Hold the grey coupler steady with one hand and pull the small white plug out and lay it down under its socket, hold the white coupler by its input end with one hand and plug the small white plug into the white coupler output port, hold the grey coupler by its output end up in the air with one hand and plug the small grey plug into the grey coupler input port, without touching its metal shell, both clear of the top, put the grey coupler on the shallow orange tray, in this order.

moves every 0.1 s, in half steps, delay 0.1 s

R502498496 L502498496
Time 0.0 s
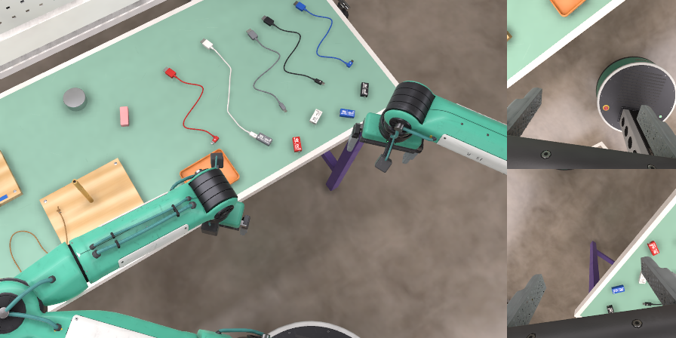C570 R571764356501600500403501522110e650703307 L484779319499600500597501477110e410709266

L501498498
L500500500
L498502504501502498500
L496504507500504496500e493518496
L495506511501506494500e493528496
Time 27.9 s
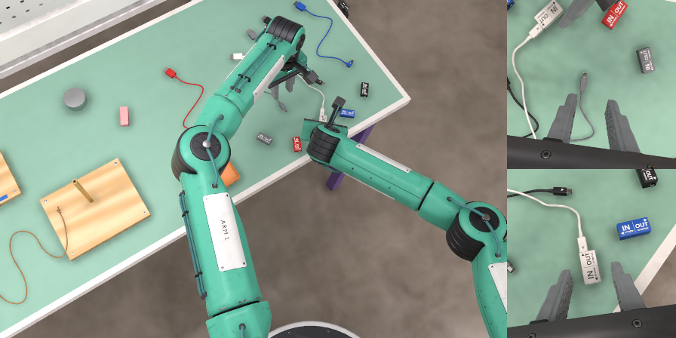C570 R552822400513578561598498481044e618759311 L525805413506599487418498443033e478733339

R485468472502488501500 L502490510500440509500
R479476465504484502500 L503492508501440507500
R474482462504480502500 L503494508501440507500e520498505
R472484462505476503500 L501494507499440506500
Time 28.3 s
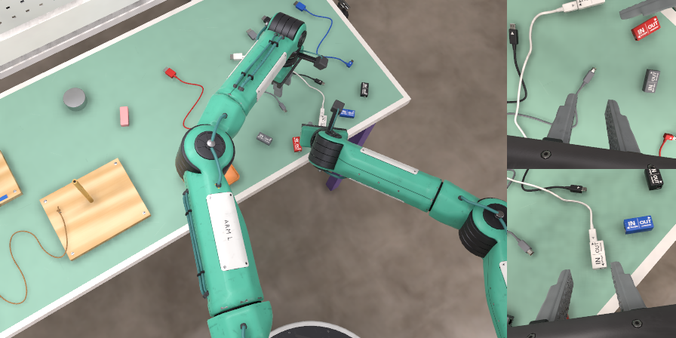C570 R549816394506577564600500491044e623757312 L525804416506599489450493413033e480733340

R470486458505474503500 L501494507499440506500
R472488457505476503500 L502498505501440507500
R470488458505476503500 L503498504501440507500
R470488458505474503500 L503500504502440505500
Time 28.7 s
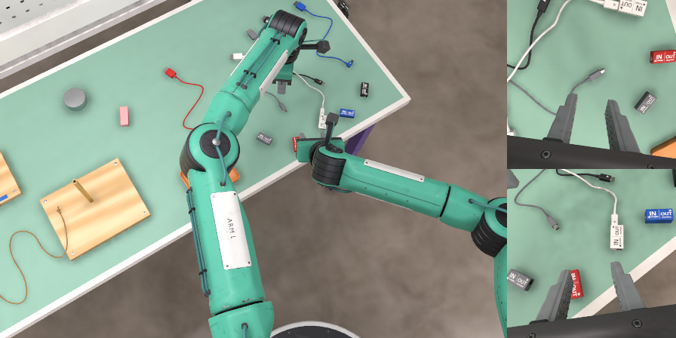C570 R542814386493574566600501509044e629756312 L525804418505599490493491401033e482732340

R468490462504472504500 L502502501502440505500
R470490465505472503500e512504499 L502504501500440504500e518496504
R472492471505474503500e511500501 L503504499500440504500
R472494475505474503500 L503502499502440505500
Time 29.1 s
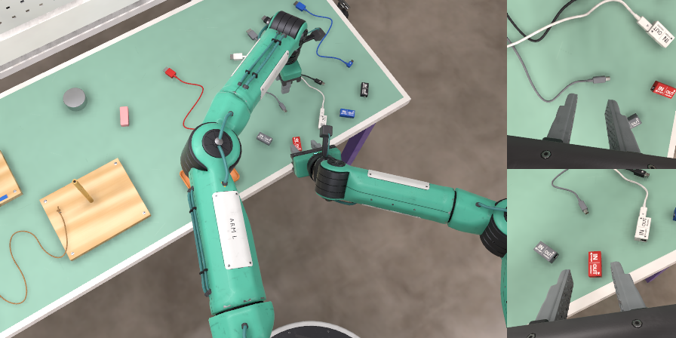C570 R535812378479572566596502529044e634756311 L525805419504600492536491407033e482732340

R473496482505474503500 L502506496500440504500
R472498488505472503500e503504499 L501508498500440504500e513502502
R474500494504472504500e504500500 L503510495502440505500e512500504
R478502500504474504500 L503510495503440504500e506500501
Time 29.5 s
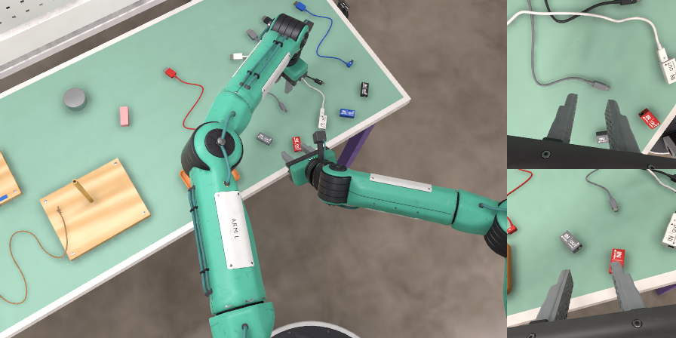C570 R529812375465569563588503547044e636755311 L526807419503600494573493432033e483731340

R478502504505474503500 L504512493501440503500
R478502509505472503500 L504512493501438503500
R479506516505472503500e492510498 L503514490503438504500
R481508520505472503500e487506500 L501514489504440502500
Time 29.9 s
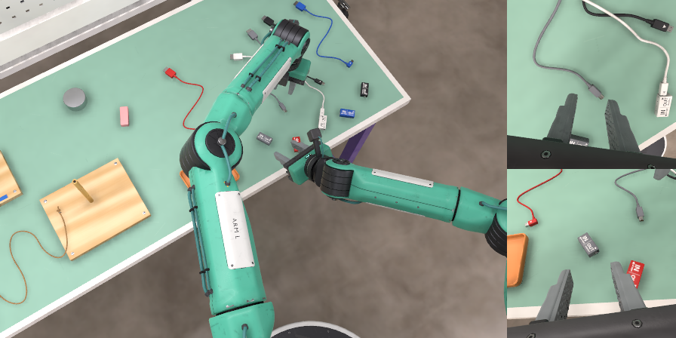C570 R525813377453566558579503561044e636754312 L526809418503600495593496465033e483731340

R480510521504472504500e480492504 L504516488504440502500
R481508524504474504500 L504516488502440501500
R481510524505474503500 L504518488502440501500
R481508524505474503500 L504518488502440501500e508504502
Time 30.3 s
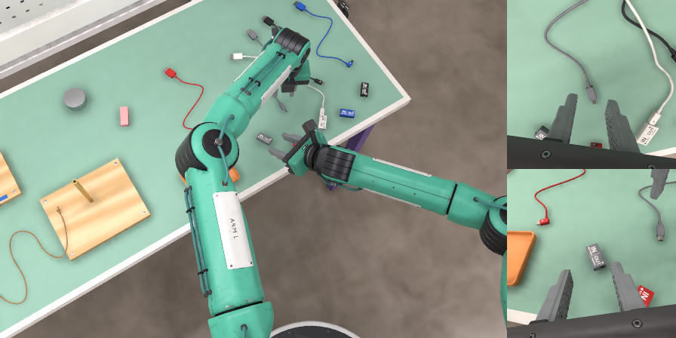C570 R520816382441563549565502576044e632753312 L527813417502600498600498508033e481731340

R481506524505474503500 L504518487503440504500
R485506521505476503500e470546489 L504514488503446504500
R491504509504484502500e481544488 L502508492502466501500
Re493524492
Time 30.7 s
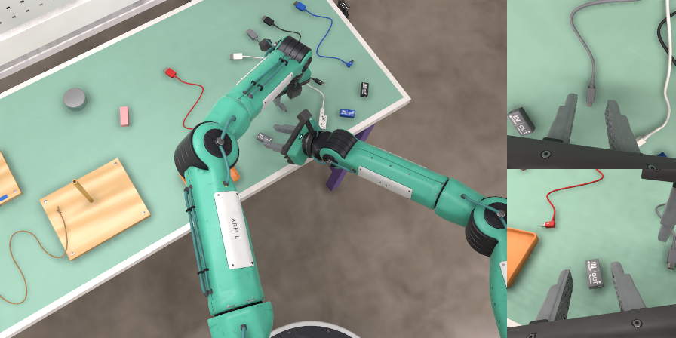C570 R516818388431561539549500587044e625755312 L527818415500600500586500551033e481730340

R501496494502498501500 L502496496
R503496495
hold
R502500496 L502502496
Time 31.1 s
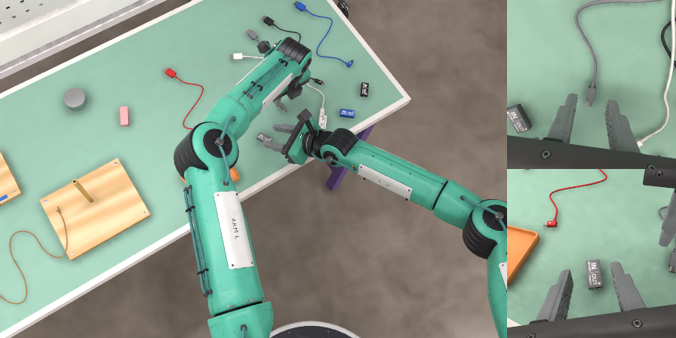C570 R516818388430560539548500588044e625758311 L527818414500600500585500553033e480730340

R496518498498500499500 L501520498500498500500
R494534499 L499538497500496500500
R494534499 L499538497
R496526500500502500500 L500530496
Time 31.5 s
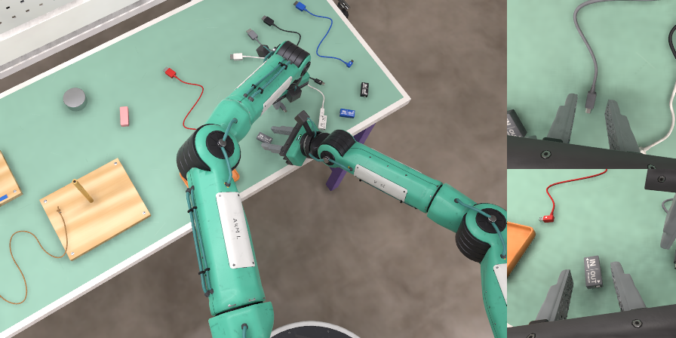C570 R515823389430561538548500588044e623761310 L527824415500600499584500555033e481733340

R498512499 L501514498500500500500
R500504496 L502506496
hold
hold
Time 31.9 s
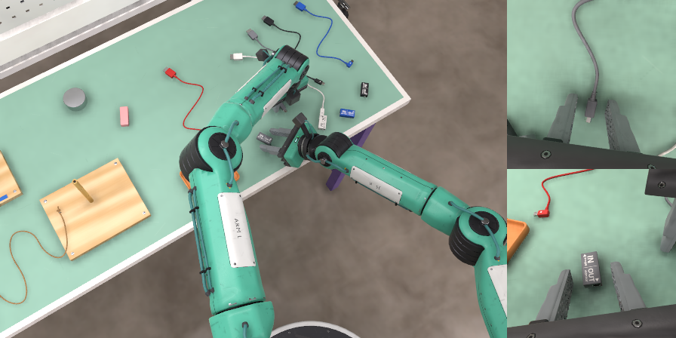C570 R514826389430561538548500588044e620764309 L527827415500600499584500555033e482736340

R502496496500500500460 L501496498500500500467
R500496496500500500460
R500496496500500500460
hold
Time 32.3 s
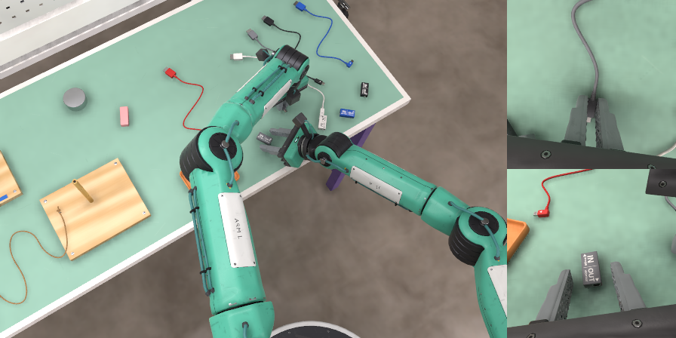C570 R514826389430561538548501588044e620764309 L527827415501600499584500555010e483736340

R502496496500500500462
hold
hold
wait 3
L499470497501500498500
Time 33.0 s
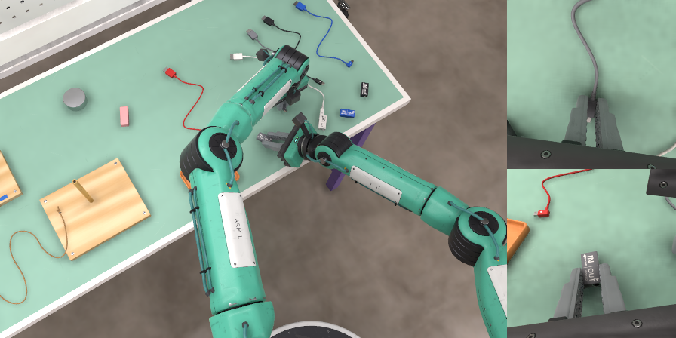C570 R514826389430561538548501588019e620764309 L527827415501600499584500555010e483736340

L496442498503500495500
L486430502509498482500e452468489
L475436505512498470500
L468442511517496462500
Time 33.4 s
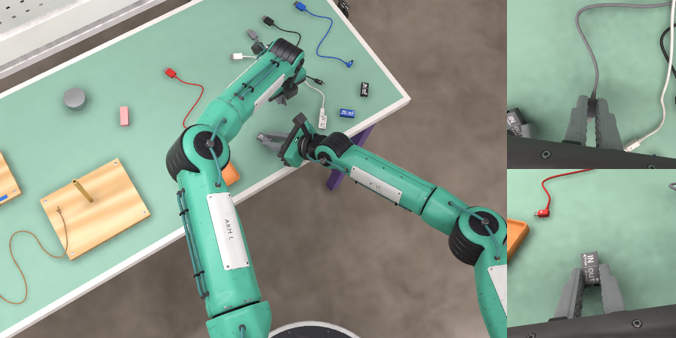C570 R514826389430561538548501588019e620764309 L525817415509600503583491555010e476731339

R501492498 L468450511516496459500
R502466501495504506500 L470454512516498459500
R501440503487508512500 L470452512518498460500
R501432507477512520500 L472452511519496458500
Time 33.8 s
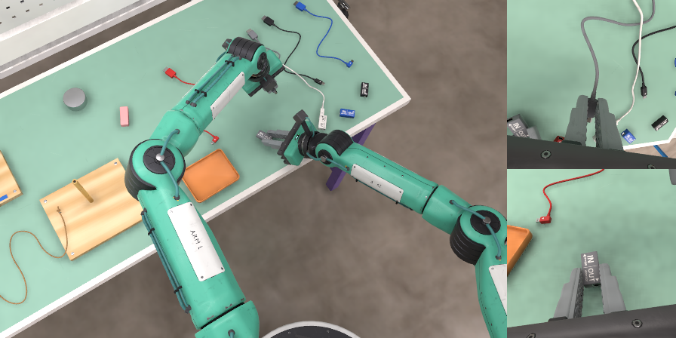C570 R514822390429560538550505586019e621763310 L518806419537592516574461554010e457731331

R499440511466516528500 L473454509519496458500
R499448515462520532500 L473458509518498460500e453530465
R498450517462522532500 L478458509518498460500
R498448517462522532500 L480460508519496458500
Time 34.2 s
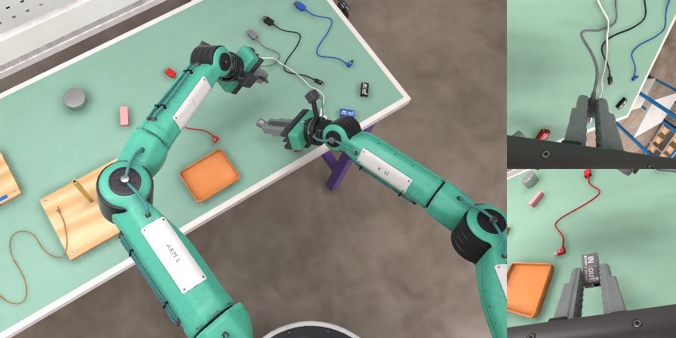C570 R513810393423554533557535575019e622762310 L512797421561574528557434548010e443736322

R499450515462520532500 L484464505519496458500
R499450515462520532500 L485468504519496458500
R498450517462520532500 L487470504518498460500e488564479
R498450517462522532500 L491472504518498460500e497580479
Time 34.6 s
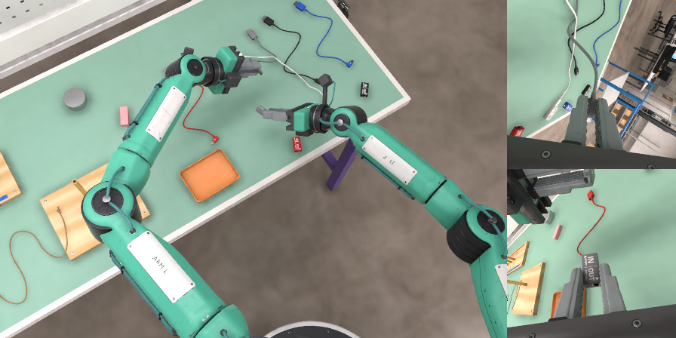C570 R513800397416545531555566551019e620762310 L508789423579548538533414540010e436745315

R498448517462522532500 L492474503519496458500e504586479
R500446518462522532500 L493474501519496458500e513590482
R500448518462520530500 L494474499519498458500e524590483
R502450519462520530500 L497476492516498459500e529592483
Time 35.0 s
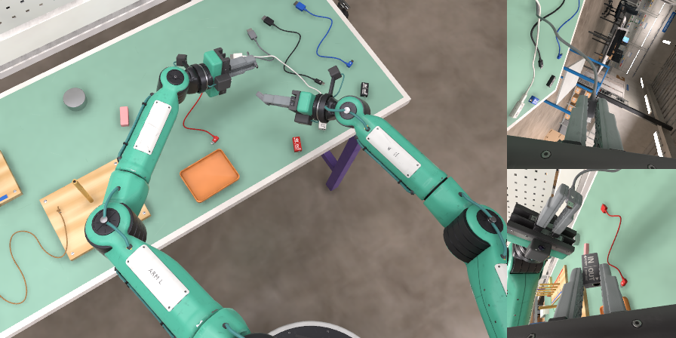C570 R512790402412535533543588521019e618762310 L505783425588517545505404527010e435761310

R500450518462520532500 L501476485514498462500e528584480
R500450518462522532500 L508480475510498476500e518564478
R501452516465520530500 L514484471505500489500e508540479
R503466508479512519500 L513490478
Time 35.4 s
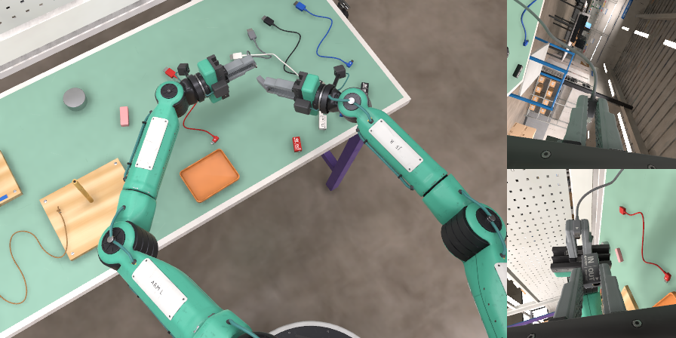C570 R512780407411525538523597489019e616760310 L505779422588494547484403519010e439777305

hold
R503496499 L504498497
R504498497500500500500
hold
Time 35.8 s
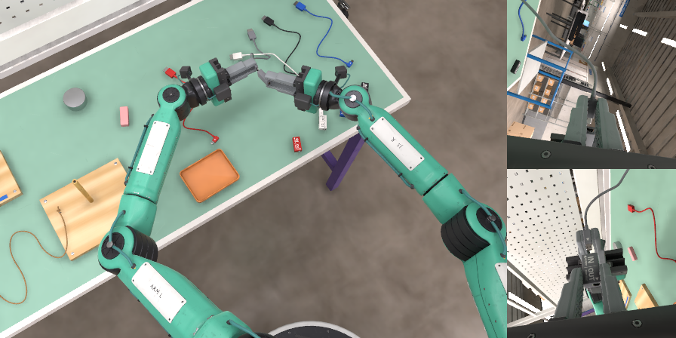C570 R512778408411522539517597482019e616759311 L506779420588494547483403518010e438779303

R503496495
hold
hold
R500496496500506500500 L501494494500494500500
R500496496503510499500 L500492491499490502500e496510487
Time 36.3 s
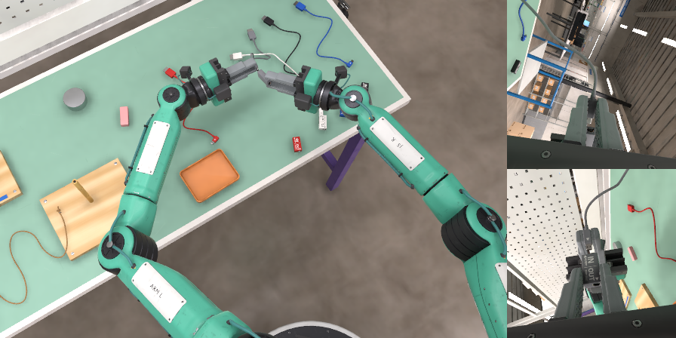C570 R512778408411522540516597482019e616759311 L506779420588494547483403518010e438779303

R501496494503512499500 L499490488497488501500e495512484
R499496493503510499500 L500490491498490499500e496510487
R501498494500508500500 L501494494500494500500e499506493
hold
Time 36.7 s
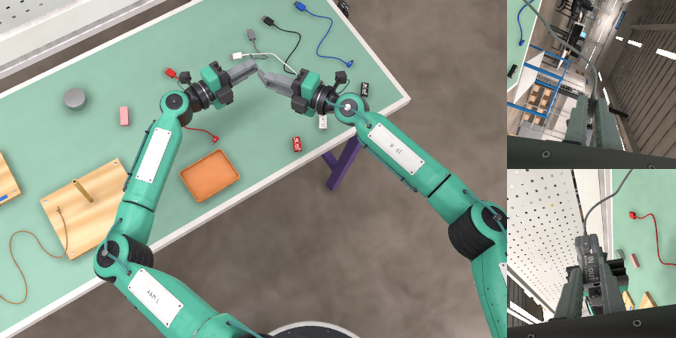C570 R511778407414522547516597482019e619758311 L506777419584495554482403518010e436780299

R504496497500500500500 L501496498
hold
L502496496
hold
hold
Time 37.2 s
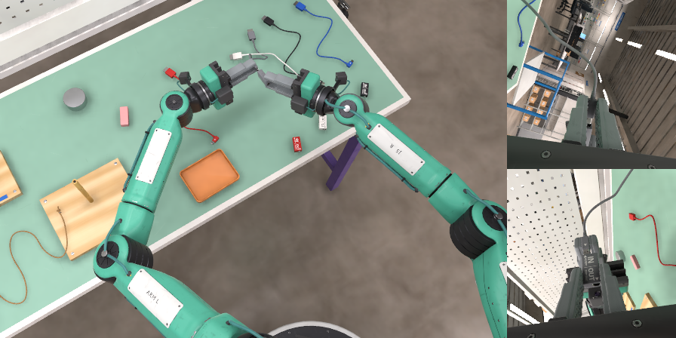C570 R511778408415522547516597482019e620758311 L506777419584495554482403518010e436781299

L503496495500496500500
L504496493500492500500e503510495
Le504512496
hold
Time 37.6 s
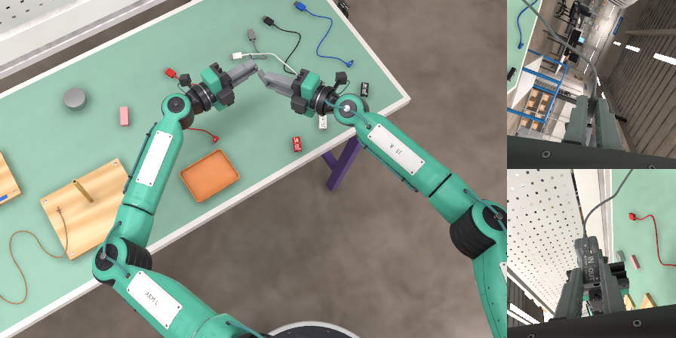C570 R511778408415522547516597482019e620758311 L506777418582495557482403518010e435781297

hold
hold
L505496494
L508494488e507510499
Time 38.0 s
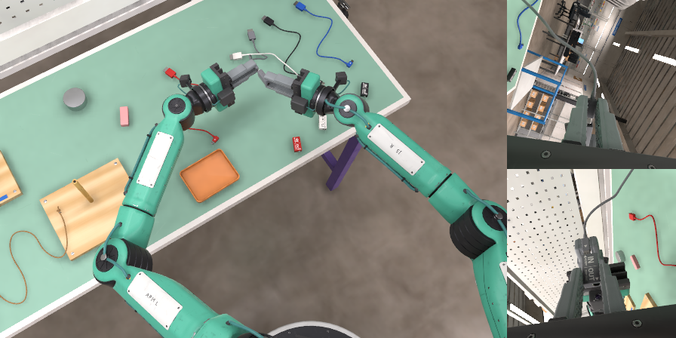C570 R511778408415522547516597482019e620758311 L506777418582495557482403518010e435782297

L510494485e506514496
L512492481500504500500e508514497
L514492480503508499500e511514501
L517490479503512499500e514514503
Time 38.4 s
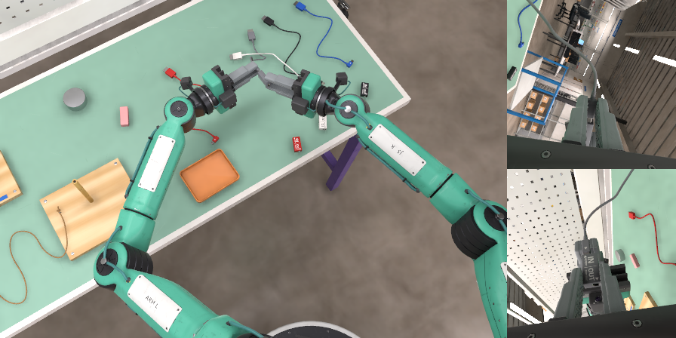C570 R512777407414522547516597482019e621758311 L507776416582495557482403518010e435784296

L517492479e513516500
L517492479501504498500e510514498
L517494479501500498500e502510492
L513492482500498500500e496502494
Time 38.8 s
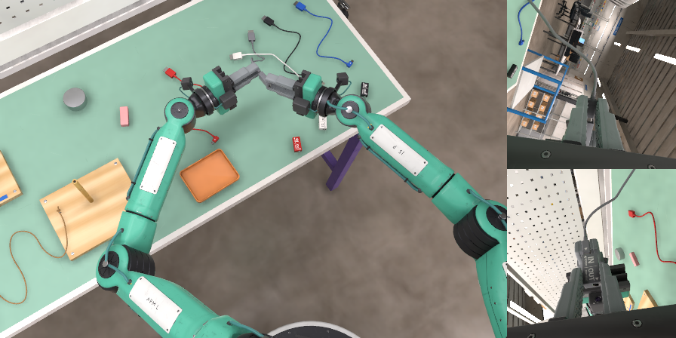C570 R512777406414522546516597482019e622758311 L507776415582495557482403518010e436785295

L510494489e504504502
L503498499
L502500505
L498500508501504498500
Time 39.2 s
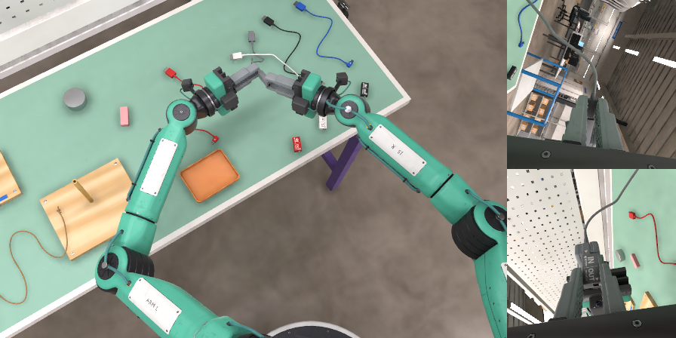C570 R512778407415522547515597482019e621758311 L507776416581496558482403518010e436786294

L497498505
hold
hold
R502496492
L500498500
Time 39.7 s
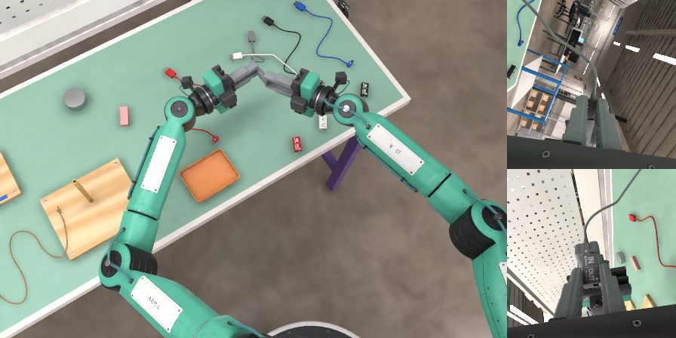C570 R511778408415522548515597482019e620758311 L507777417582495557482403518010e438786296

L501498498
L503496495500500500523
hold
hold
hold
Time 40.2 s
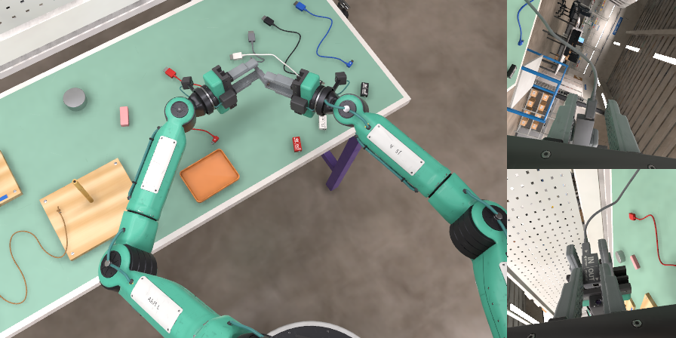C570 R511778408415522547516597482019e620758311 L507777416582495556482403518033e437786295

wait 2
L498498495
L476500481498500504500
L456504467497502505500e480502472
L462502472
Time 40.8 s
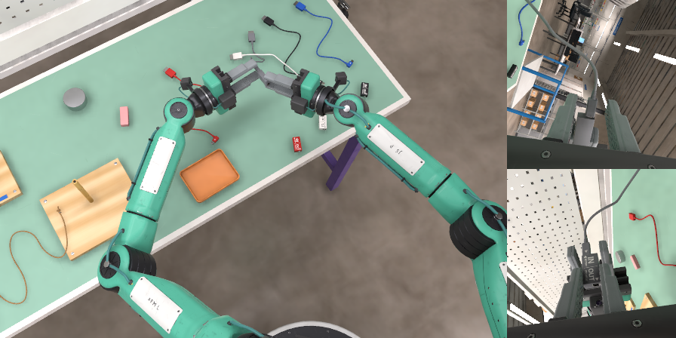C570 R511778408415522547515597482019e620758311 L505777415582496557483403518033e436786294

Re486520493
Re483532489
Re481534488
Re479532489
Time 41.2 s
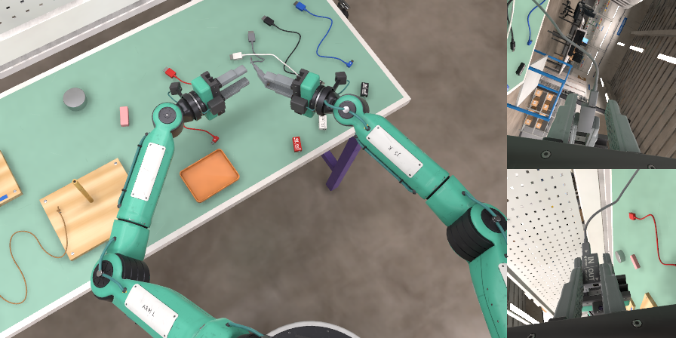C570 R511778408415522547516597482019e619761310 L500777412583498556484403519033e434786291

R505502494503500495500e485524490 L503500495500502504500
R514518489512498479500 L512512490493508519500
R523530489521496463500 L522522491485516530500
R528534489524496456500 L530526493482518536500
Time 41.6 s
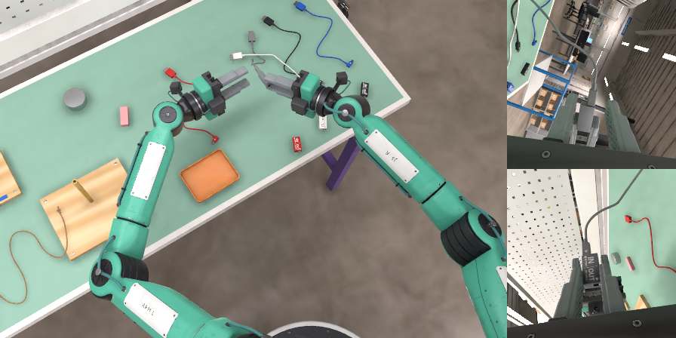C570 R512780407416526548522597486019e619765309 L501779411584503554490403522033e433784292

R526534488524496456500 L536530495481518538500
R527536487525496454500 L538528495481518538500
R527536487525496454500 L539526497481518538500
R529534487525496454500 L539526497481518538500
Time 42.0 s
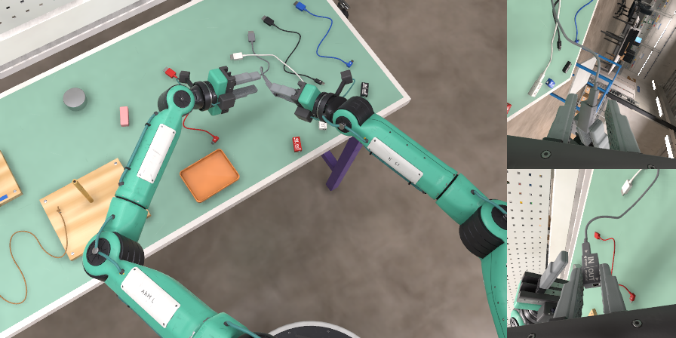C570 R517788405426542552551586504019e625756312 L509786411586532540519408534033e432773300

R529534487523496453500 L539526497481518538500
R528534489522496455500 L538526496481518538500
R528534489524496456500 L536526495481518538500
R529534487524496456500 L536524495481518538500
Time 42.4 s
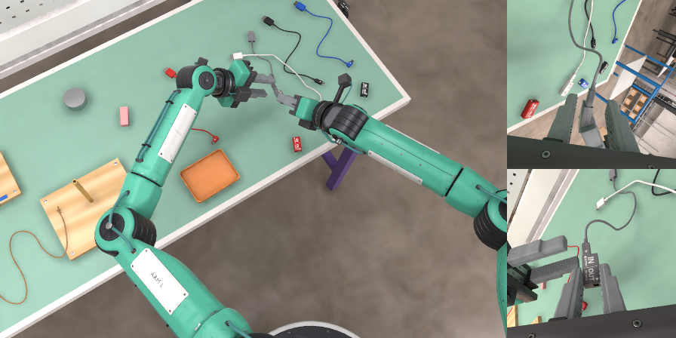C570 R523795404438554557573566518019e627747314 L515792411579556525543420541033e440767312

R529532487525496454500 L536524495481518538500
R530532490525496454500 L535522497483518538500
R530532490525496454500 L533522496483518538500
R528532489522496455500 L531522495481518538500
